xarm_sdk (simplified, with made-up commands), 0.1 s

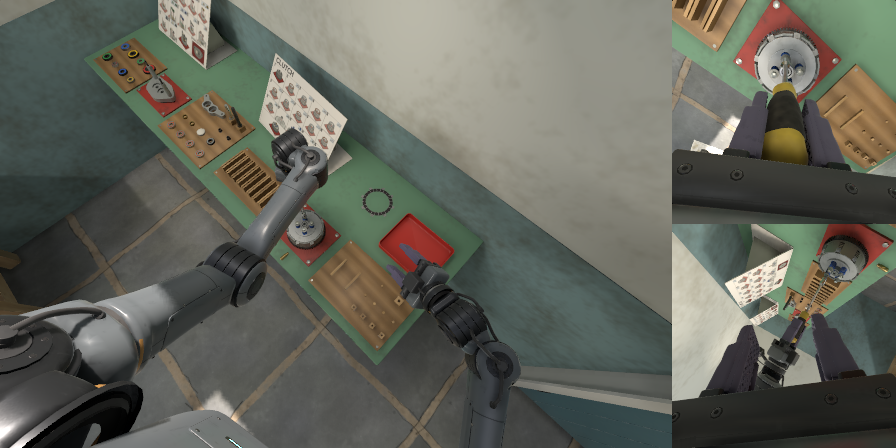R 467 6 1133, 45 72 -54, -79 4 -61, 52. L 532 353 1046, -1 1 -100, 25 -97 -2, 32. Base. Head 31 67. Camera 210 30 1838, 34 20 -92, 52 -86 0
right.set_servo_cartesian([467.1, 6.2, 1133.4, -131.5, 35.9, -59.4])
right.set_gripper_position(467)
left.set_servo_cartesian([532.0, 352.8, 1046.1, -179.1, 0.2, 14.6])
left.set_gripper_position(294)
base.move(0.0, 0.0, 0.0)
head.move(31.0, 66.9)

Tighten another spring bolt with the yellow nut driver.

right.set_servo_cartesian([467.3, 6.2, 1133.1, -131.4, 35.9, -59.4])
left.set_servo_cartesian([532.2, 352.6, 1044.9, -179.2, 0.2, 31.0])
left.set_gripper_position(0)
base.move(0.1, 0.1, 0.0)
head.move(30.9, 66.9)
